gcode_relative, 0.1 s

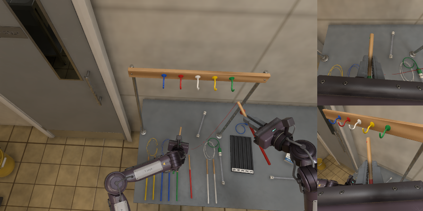R 534 -230 771, 76 47 -44, 52 -85 0, 9. L 636 -20 262, 74 -17 -66, -22 -98 0, 9. Base. Camera 215 118 1533, 45 -2 -89, -3 -100 0

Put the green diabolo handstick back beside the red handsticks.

T1 G91 G1 X-0.6 Y-1.0 Z12.3 A0.0 B0.0 C0.0 S0.1
T2 G91 G1 X5.2 Y-0.3 Z-7.7 A0.1 B0.5 C0.0 S0.0
